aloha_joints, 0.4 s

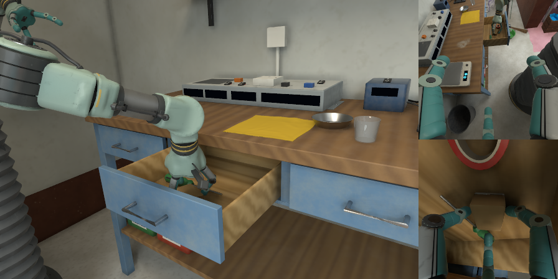R joints 28 71 -45 63 -93 69 11, 429 -577 28, 26 30 -92, -59 80 9, 67, tips 0 -43 146, 38 21 147, -33 19 146. L joints 69 35 -29 116 -115 111 -112, 441 74 441, 10 -75 -65, -91 -33 25, 142, tips 0 82 147, 71 -41 147, -71 -41 147. Torso joints 297. Camera -47 -1042 380, 74 59 -32, 61 -79 -6
[1.205, 0.613, -0.515, 2.030, -2.000, 1.932, -1.962, 1.00, 0.000, 0.082, 0.147, 0.071, -0.041, 0.147, -0.071, -0.041, 0.147, 0.481, 1.244, -0.792, 1.106, -1.630, 1.212, 0.192, 0.47, 0.000, -0.043, 0.146, 0.038, 0.021, 0.147, -0.033, 0.019, 0.146, 0.297]

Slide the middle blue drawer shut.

[1.204, 0.613, -0.514, 2.031, -1.999, 1.932, -1.962, 1.00, 0.000, 0.082, 0.147, 0.071, -0.041, 0.147, -0.071, -0.041, 0.147, 0.485, 1.276, -0.789, 1.150, -1.631, 1.222, 0.219, 0.51, 0.000, -0.045, 0.146, 0.038, 0.022, 0.147, -0.039, 0.022, 0.147, 0.297]
